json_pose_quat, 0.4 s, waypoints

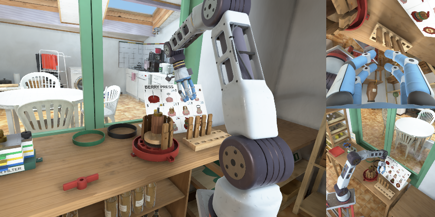R 390 -488 244, -39 16 -91, -39 -92 0, 18, tips 19 -17 147, 18 17 146, -18 17 147, -18 -17 147. Camera 498 414 437, 2 -96 -28, -100 -4 7
{"arm": {"position": [0.390, -0.488, 0.244], "rotation": [0.043, -0.957, 0.192, 0.211], "gripper": 0.018, "thumb": [0.019, -0.017, 0.147], "index": [0.018, 0.017, 0.146], "middle": [-0.018, 0.017, 0.147], "ring": [-0.018, -0.017, 0.147]}}

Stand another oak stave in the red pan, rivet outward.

{"arm": {"position": [0.289, -0.541, 0.201], "rotation": [-0.034, -0.965, -0.149, 0.214], "thumb": [0.019, -0.017, 0.146], "middle": [-0.018, 0.016, 0.147]}}
